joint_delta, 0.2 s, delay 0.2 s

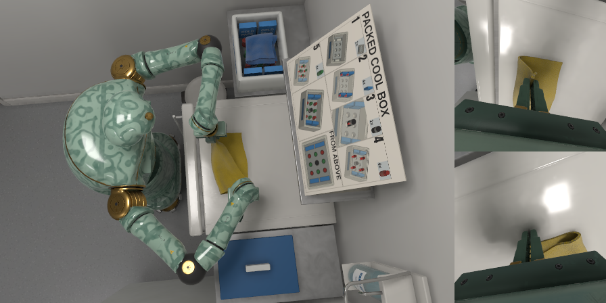R joints 130 46 -110 108 -108 98 -61, 533 -224 16, 1 -1 -100, -100 3 -1, 4. L joints 120 13 -78 112 -128 127 142, 441 3 96, 15 1 -99, 99 -4 15, 5. Torso joints 154. Base. Camera 470 -306 1277, 1 21 -98, 100 -5 0

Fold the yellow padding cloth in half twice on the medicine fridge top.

R500500500500500500500503 L476494513517525513525495
